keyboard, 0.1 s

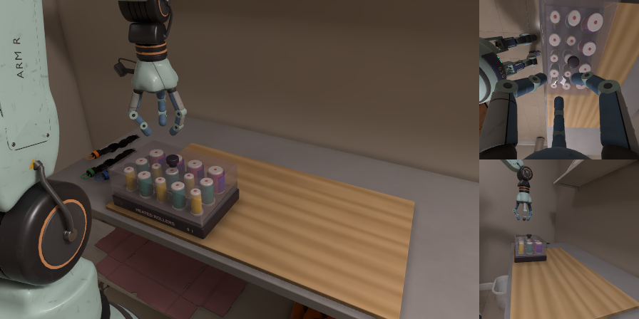R -172 324 685, 0 100 0, 82 0 57, 46, tips 0 -31 146, 27 15 146, -27 15 147. Base. Camera 578, 0 51 86, 100 0 0

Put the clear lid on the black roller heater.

esc
